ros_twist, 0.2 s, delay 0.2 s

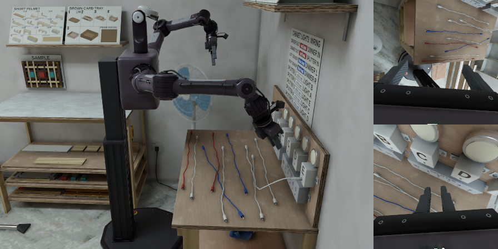R 606 -521 1085, 50 21 -84, 39 -92 0, 19. L 460 259 1274, 6 -49 -87, -7 -87 49, 110. Base. Camera 203 -1640 1622, 4 93 -37, 100 -5 -1

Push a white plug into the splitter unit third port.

right_twist: {linear: {x: -0.010, y: 0.248, z: -0.098}, angular: {x: 0.04, y: -0.01, z: 0.85}}
right_gripper: {position: 0.019}
left_twist: {linear: {x: -0.001, y: 0.002, z: 0.000}, angular: {x: 0.00, y: 0.00, z: 0.00}}
left_gripper: {position: 0.110}
cmd_vel: {linear: {x: 0.000, y: 0.000}, angular: {z: 0.00}}
